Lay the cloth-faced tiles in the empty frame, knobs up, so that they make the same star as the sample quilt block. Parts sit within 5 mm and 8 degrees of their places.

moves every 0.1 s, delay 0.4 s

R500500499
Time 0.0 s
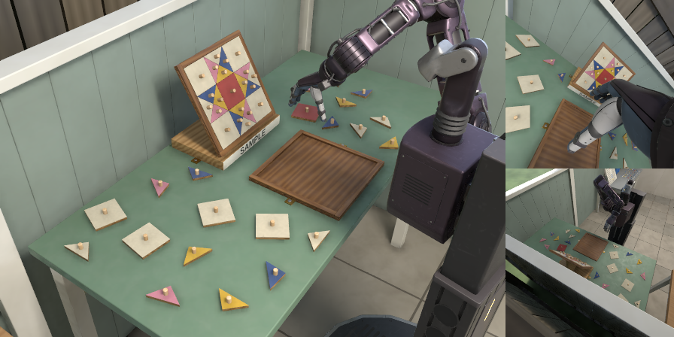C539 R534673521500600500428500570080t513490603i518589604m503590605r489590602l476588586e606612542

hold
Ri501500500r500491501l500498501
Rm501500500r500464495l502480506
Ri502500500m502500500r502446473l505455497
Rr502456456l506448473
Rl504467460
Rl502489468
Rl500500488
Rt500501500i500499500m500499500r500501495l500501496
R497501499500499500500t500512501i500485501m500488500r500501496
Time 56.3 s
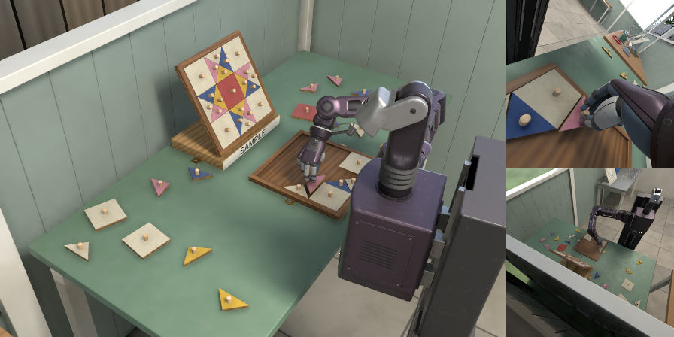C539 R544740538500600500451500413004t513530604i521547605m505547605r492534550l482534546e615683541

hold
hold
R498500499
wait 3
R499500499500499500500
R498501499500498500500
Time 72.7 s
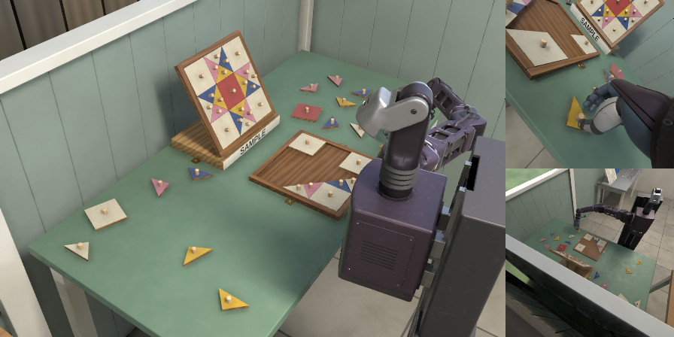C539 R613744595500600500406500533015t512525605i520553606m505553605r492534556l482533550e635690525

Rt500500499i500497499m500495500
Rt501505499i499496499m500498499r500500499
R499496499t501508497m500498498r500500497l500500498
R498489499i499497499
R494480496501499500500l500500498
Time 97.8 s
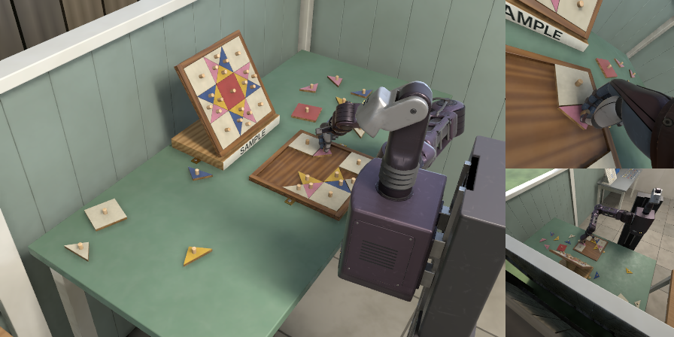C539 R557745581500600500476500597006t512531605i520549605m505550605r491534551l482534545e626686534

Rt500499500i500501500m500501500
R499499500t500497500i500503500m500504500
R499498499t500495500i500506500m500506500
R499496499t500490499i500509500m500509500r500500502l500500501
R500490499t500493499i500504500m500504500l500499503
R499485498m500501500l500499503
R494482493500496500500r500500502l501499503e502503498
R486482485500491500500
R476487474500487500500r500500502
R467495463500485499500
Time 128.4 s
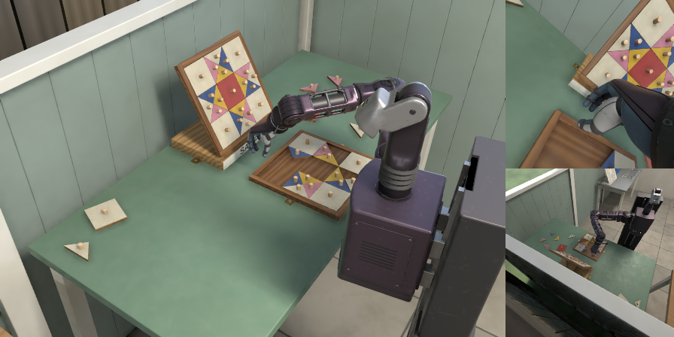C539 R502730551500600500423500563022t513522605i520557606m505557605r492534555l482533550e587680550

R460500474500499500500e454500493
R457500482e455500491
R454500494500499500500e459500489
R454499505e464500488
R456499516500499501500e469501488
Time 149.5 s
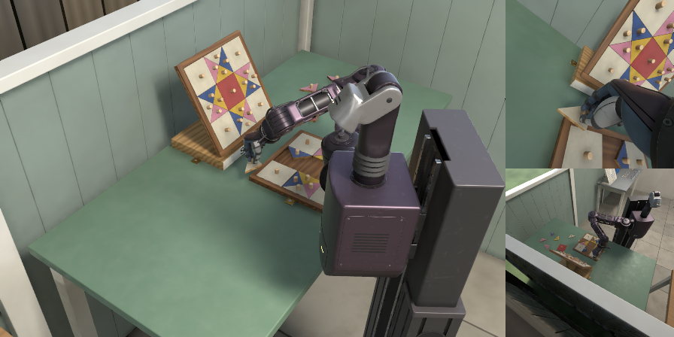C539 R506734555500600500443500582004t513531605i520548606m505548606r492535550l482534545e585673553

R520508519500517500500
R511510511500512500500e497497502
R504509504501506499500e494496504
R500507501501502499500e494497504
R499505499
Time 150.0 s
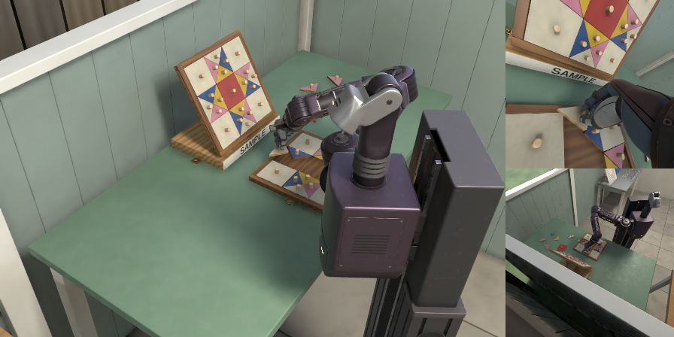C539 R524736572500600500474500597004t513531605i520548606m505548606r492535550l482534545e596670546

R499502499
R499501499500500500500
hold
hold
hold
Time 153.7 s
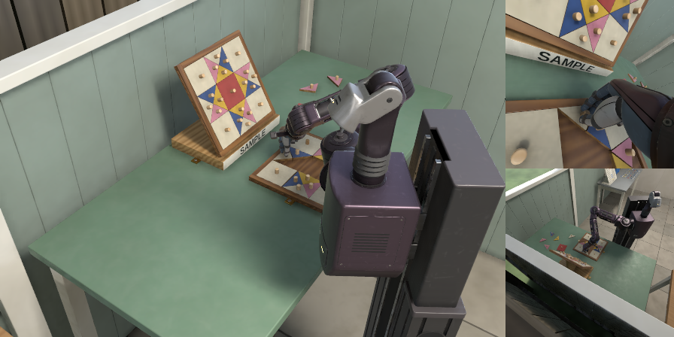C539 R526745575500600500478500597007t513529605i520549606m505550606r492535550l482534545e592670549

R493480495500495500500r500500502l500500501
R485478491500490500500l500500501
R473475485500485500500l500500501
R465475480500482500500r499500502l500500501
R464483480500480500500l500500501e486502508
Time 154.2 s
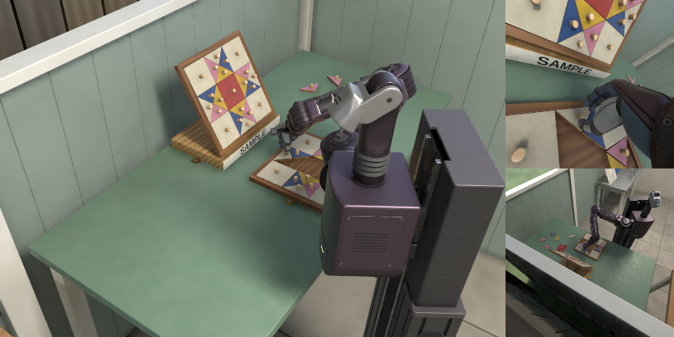C539 R525739574500600500475500597022t513522604i520557605m505557605r492535552l482534546e593668548

R470494483500480500500l500500501
R480499488500484500500r500499501l500500501
R488499493500490500500
R495499496500495501500
R498500498
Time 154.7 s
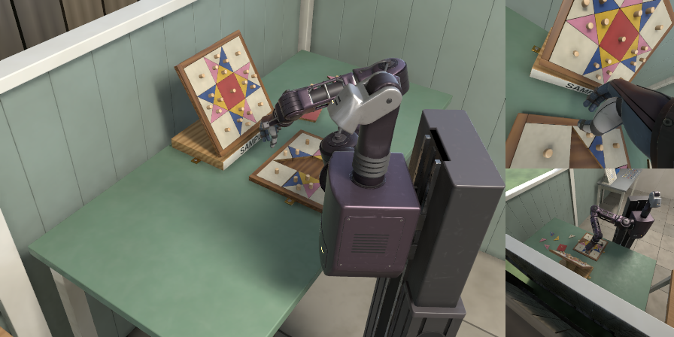C539 R510730566500600500446500584022t513522604i520557605m505557605r491535554l482534548e588667550

hold
hold
hold
B498497500
B493493499
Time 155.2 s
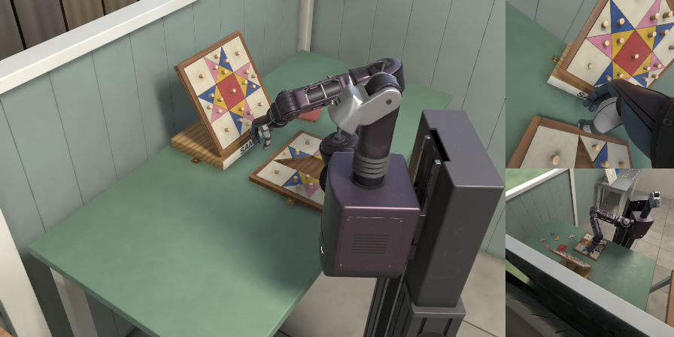C539 R507730564499600500438500579022t513522604i520557605m505557605r491534555l482534549e587667551

B488487499
R501500500 B482482499
B478476498
B473472497
B469467497
B465463497
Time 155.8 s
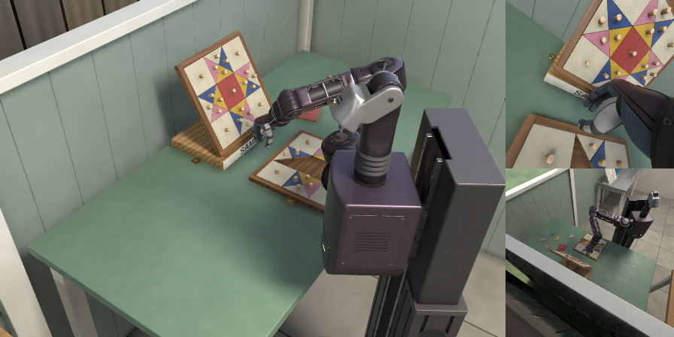C539 R510730567499600500438500579022t513522604i520557605m505557605r491534555l482534549e592667556

B462458497
B458455497
B455452496
B453451496
B451449496
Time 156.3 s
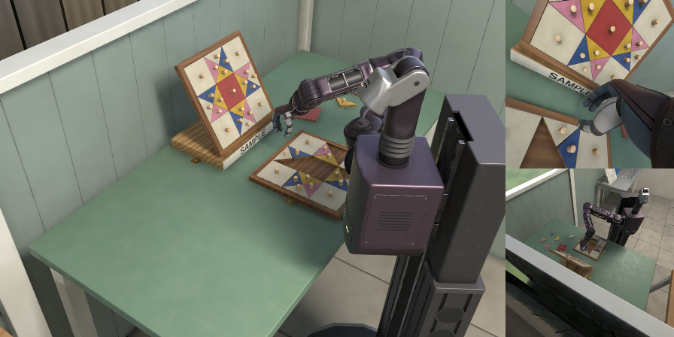C539 R527730585499600500439500579022t513522604i520557605m505557605r491534555l482534549e610667573

B450447496
B449446495
B449445495
B448445496
B450446496
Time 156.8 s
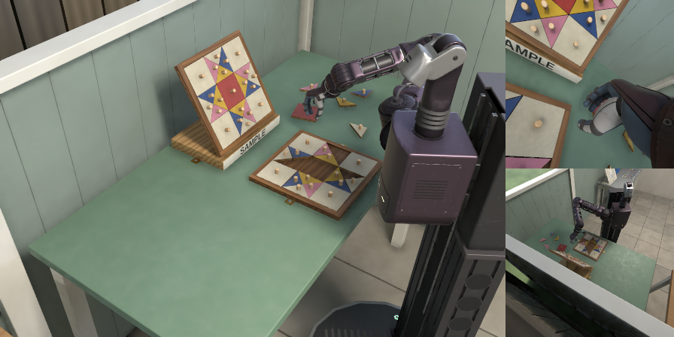C539 R554730611499600500440500580022t513522604i520557605m505557605r491534555l482534549e637667599

B451449496
B452450496
B456453496
B458455496
B461459497
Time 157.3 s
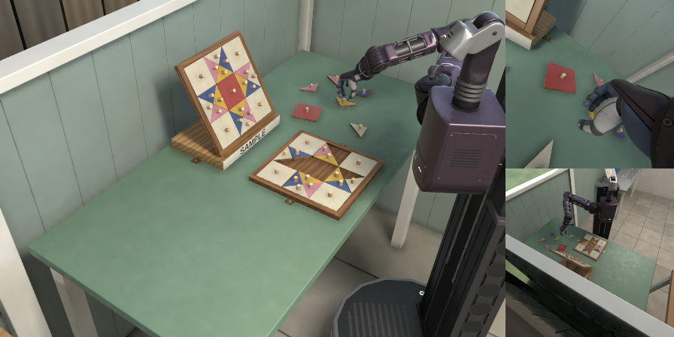C539 R584730639499600500442500581022t513522604i520557605m505557605r491534555l482534549e667667626

B465463497
B469466497
B473471498
R498500499500500499500 B477476498
B483482498
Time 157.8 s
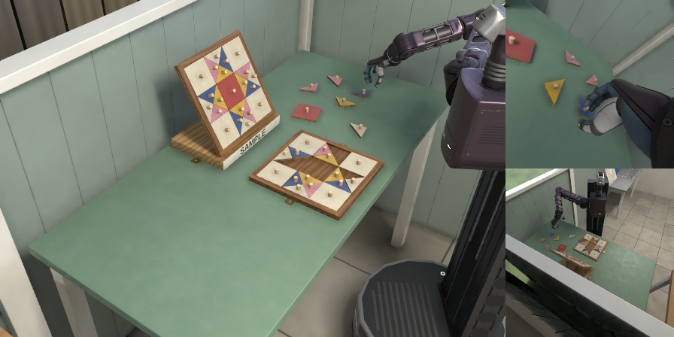C539 R609730662499600500443500582022t513522604i520557605m505557605r491534555l482534549e691667647

B488487499
B493493500
hold
hold
hold
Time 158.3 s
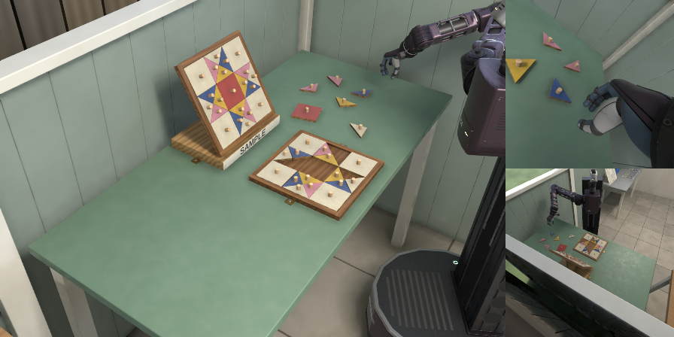C539 R624730675500600500443500582022t513522604i520557605m505557605r491534555l482534549e703667658

hold
hold
R495500500500496500500
R489500500500491500500
R481502501500486500500
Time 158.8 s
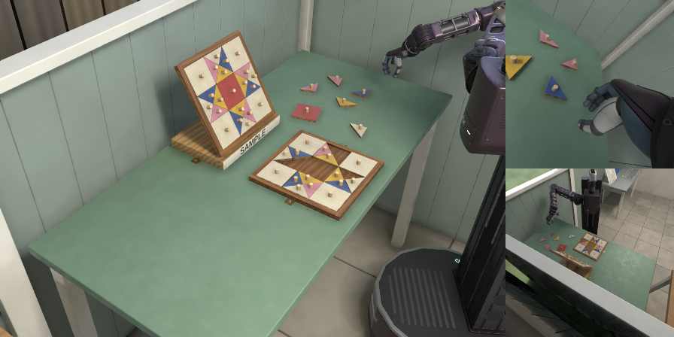C539 R624730676500600500443500582022t513522604i520557605m505557605r491534555l482534549e703667658

R473503502500482500500
R465504502500480500500
R459504503500479500500
R457505504500479500500
R457506504501480501500
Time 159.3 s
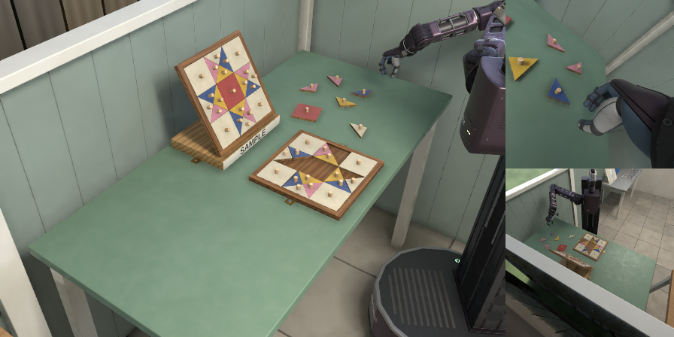C539 R619731676500600500432500573022t513522604i520557605m505557605r491534555l482534549e699667660

R457506503501480501500
R457506503500480501500
R457507503500480500500
R458506504501480500500
R458504504501479500500
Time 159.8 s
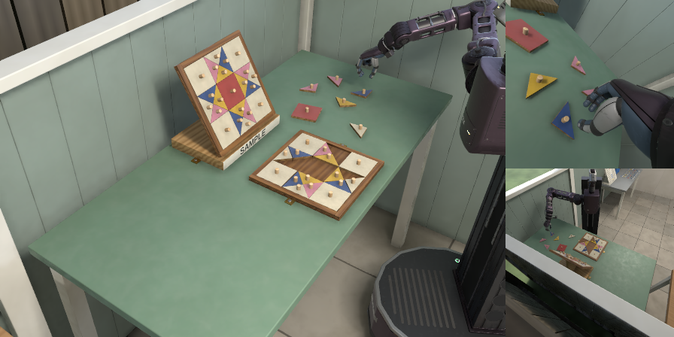C539 R598734678500600500410500544022t513522604i520557605m505557605r491534555l482534549e682672667

R458502504500479501500
R458500503500480501500
R459500503501480501500
R462503503501479500500
R468506503501480500500e451511485
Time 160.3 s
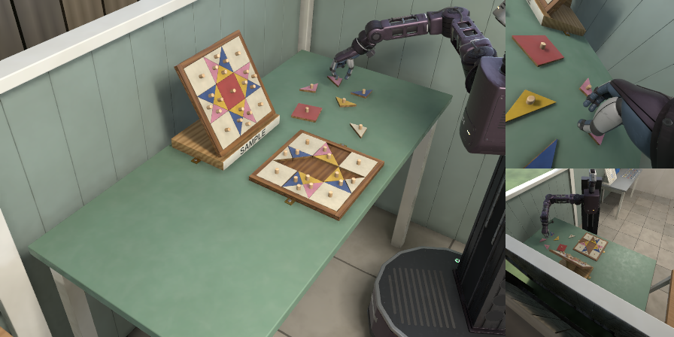C539 R576737680501600499400501508022t513522604i520557605m505557605r491534555l482534549e661682669

R477509501501484501500
R486509501501488501500
R495509500501494500500
R499506500501498500500
R501503500
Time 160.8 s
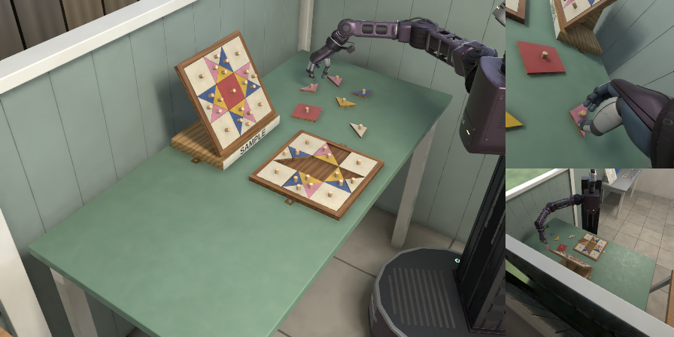C539 R556738682500600499404500472022t513522604i520557605m505557605r491534555l482534549e636689663

hold
hold
hold
hold
hold
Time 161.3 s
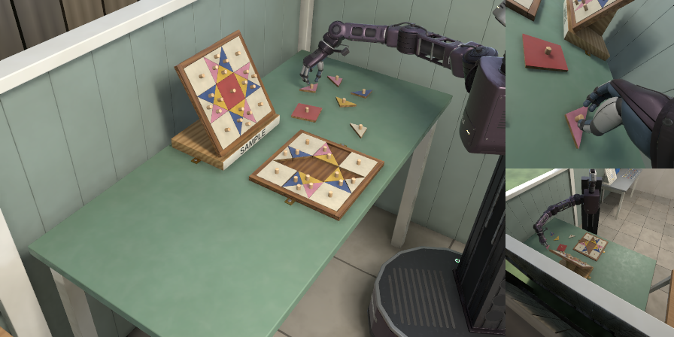C539 R554742682500600500406500465022t513522604i520557605m505557605r491534555l482534549e632691661

R502499499
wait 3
R501503499t500504500i500496500m500495500l501499501
R502508499
R502510499t500504500m500495500
R502509499t500504500i500496500m500495500
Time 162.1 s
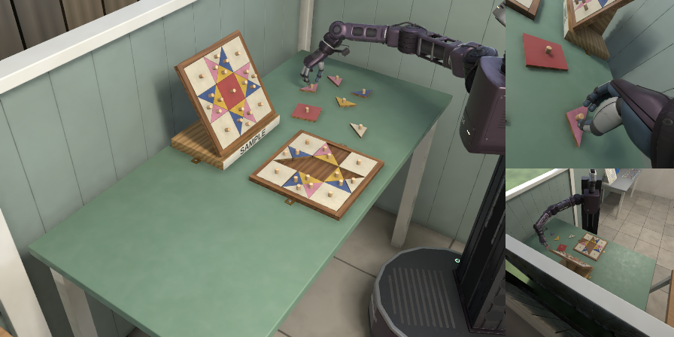C539 R554742683500600500406500465022t513522604i520557605m505557605r491534555l482534549e633691661

R501506499m500495500
R500503499t500504500i500496500m500495500
Rt500504500i500496500m500495500
R501499499t500499500i500496500m500499499
R501495499i500496500m500500499
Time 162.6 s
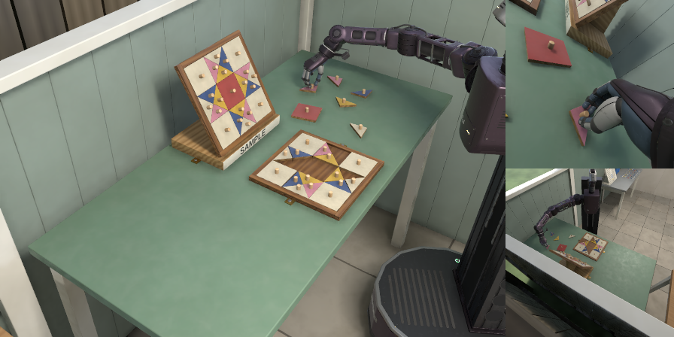C539 R555747683500600500406500465010t513527604i520551605m505549605r491534555l482533550e632693661

R501489498
R502480493500501500500t500507498i499500499m500497499
R503474486500504500500m500496499r500500498l500500498
R504474473500508500500
R506479459500511500500t500505499i500499500r500500497l500500498
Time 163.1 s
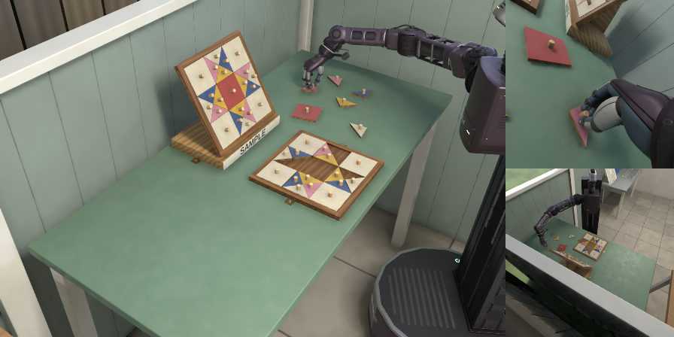C539 R554745683500600500406500465008t513526605i520546605m505547605r491534555l482533550e633692661

R508487448500512500500i500498500l500500498
R509495442500513500500t500505499i500497500r500501498l500501498
R508499441499513500500r500501498
R507499441499513500500t500506498m500496498
R508500440499513500500i499498499r500501498
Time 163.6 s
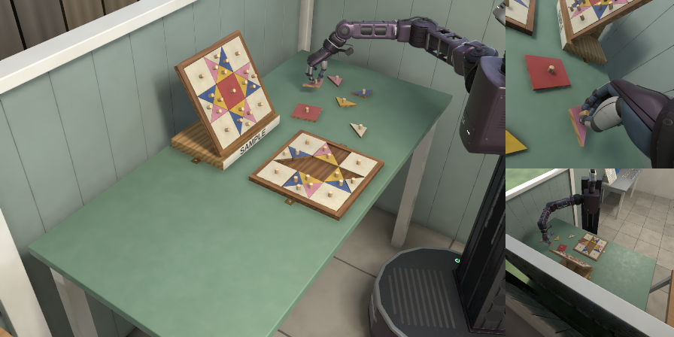C539 R557735667500600501402500479005t513529604i520548605m505546605r491534552l482533547e645686666

R508500440499514500500l500500499e487500497
R508500441499514500500e479502494
R507499441500513500500e472506491
R508500441500513500500
R508499442499513500500e460506482
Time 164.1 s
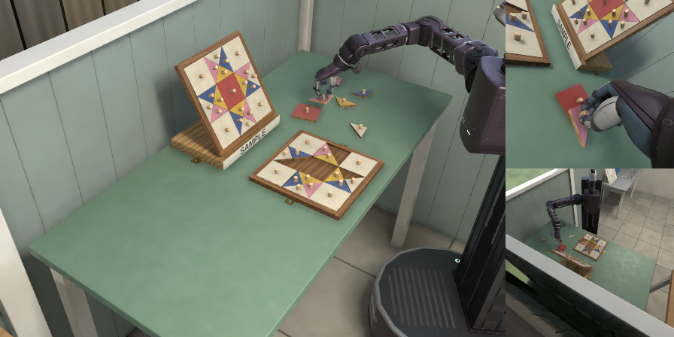C539 R562735637500600501400500502005t513529604i520548605m505546605r492535550l482534546e645686666

R507499448499512500500e457489479
R506499453499510500500e454464476
R506500454500510500500
R507499451500512499500e447440451
R508499446500513499500e447439434
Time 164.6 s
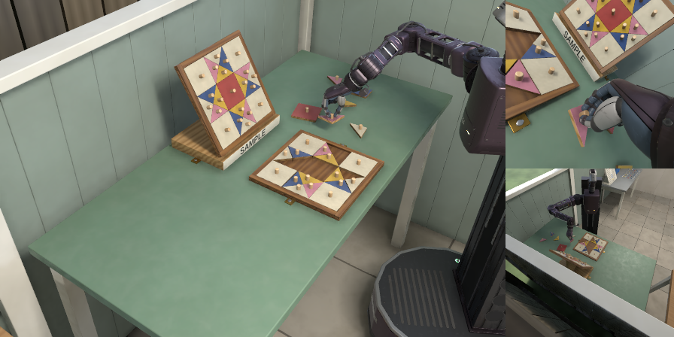C539 R566734608500600500403500525005t513529604i520548605m505546605r492535549l482534545e627687659

R508498444501514500500e454446424
R508500443500513500500e464463420
R508499442500513500500e474472419
R509500444500513499500e483482423
R508502449500513499500e491489431
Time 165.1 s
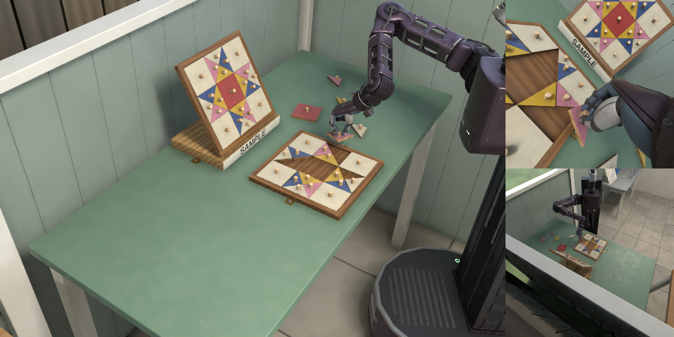C539 R569734582500600500410500544005t513529604i520548605m505546605r492535549l482534545e601659631

R506506458500512500500e496494442
R504509472500510500500e497502461
R503510485499507500500
R502509494
R501507498500501500500
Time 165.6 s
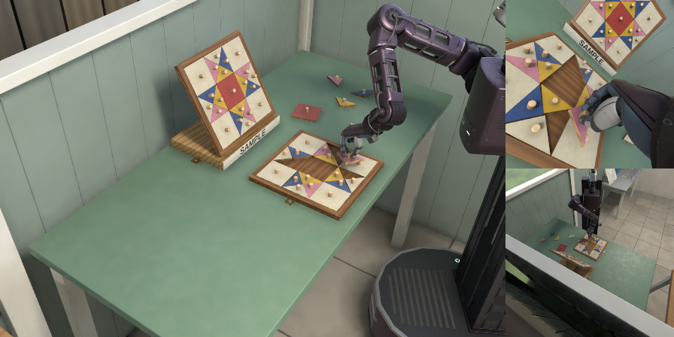C539 R573736556500600501423500564005t513529604i520548605m505546605r492535549l482534545e593650593

R500504499
hold
hold
hold
Rt500505499i500498499m499496498
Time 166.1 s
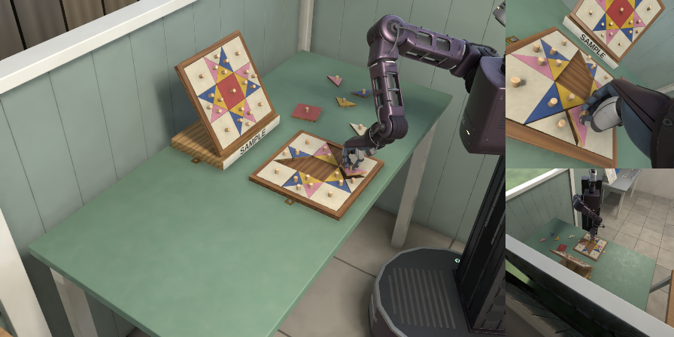C539 R574740552500600500428500569005t513529604i520548605m505546605r492535549l482534545e592654587

R501500500
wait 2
R500501500496499500500
R500502501492499499500e501497513
R500503502491499499500
R501503502492500499500
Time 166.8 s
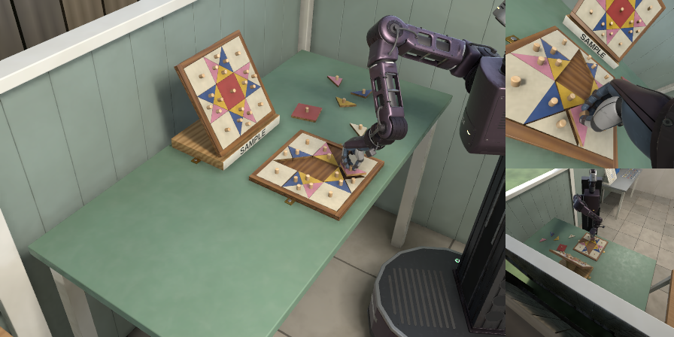C539 R574740552500600500428500569005t513529604i520548605m504545605r492535549l482534545e592654587

R501504501
R500504501498500500500
R499503502
R498502503
R498501502502500500500
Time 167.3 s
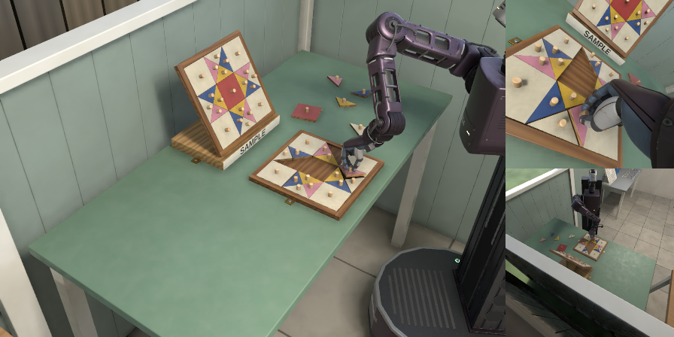C539 R573742552502599488427510568005t513529604i520548605m504545605r492535549l482534545e592654594

R500502500505500501500
R501503497507500501500
R501505496509500501500
R501504496507500501500e497510487
R502503496505500501500e497510494
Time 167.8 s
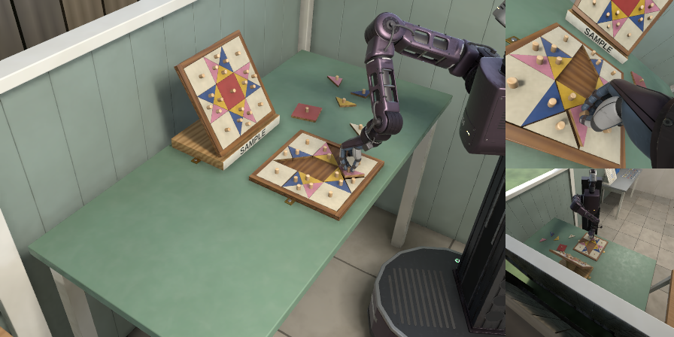C539 R572743554502599489427509568005t513529604i520548605m504545605r492535549l482534545e591655593

hold
R501501499
hold
hold
Rt499504499m500498499
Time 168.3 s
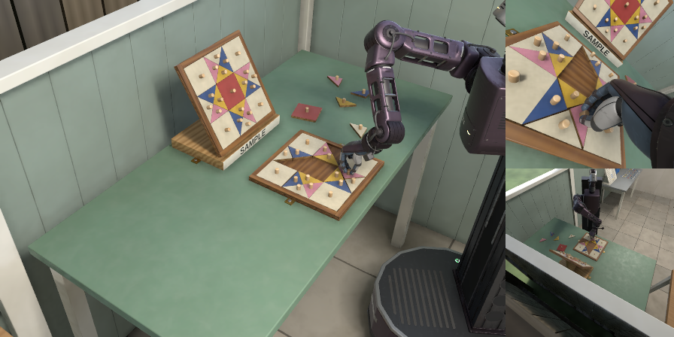C539 R573745552500600500427500568004t513529604i520548605m504545604r492535549l482534545e590659588

Rt500501500i500499500m500499500
Rt500499500i500501500m500501500
Rt500497500i500503500m500503500
R501498499t500495500i500506500m500505500
R500496499t500493500i500508500m500511500r500499502l500500501
R500490499t500496500i500506500r500498503
R501485500500499500500m501506501e504486502
R501481505500495500500r500499503l501498503e508477504
R500482511500490500500e510473510
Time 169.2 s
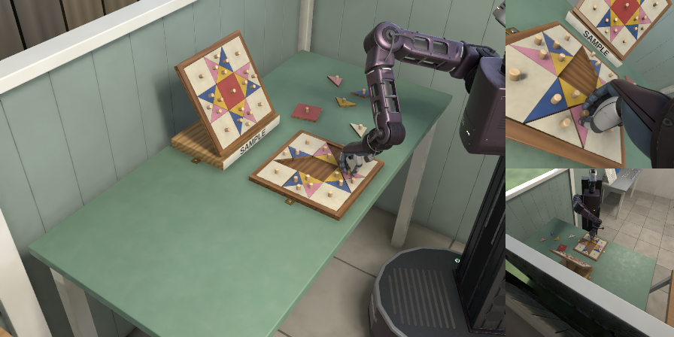C539 R573744552500600500427500568015t513524605i520553605m504551604r492535550l482534545e590658588

R500488519500485500500e509478521
R500495527500482500500r500500501l500500502e506489535
R500499531500480500500e506496543
R501500532500480500500r500501501e509496544
R503500530500480500500
